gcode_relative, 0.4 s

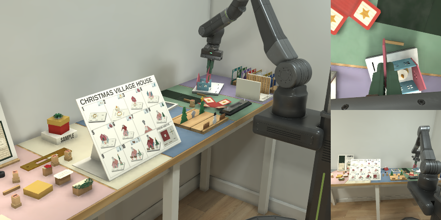R 596 -184 996, 8 3 -100, 96 27 9, 2. Base. Camera -585 1718 1580, 58 -74 -34, -78 -62 2

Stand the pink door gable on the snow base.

G91 G1 X20.1 Y-67.8 Z-9.0 A0.2 B-1.1 C4.1 S0.0
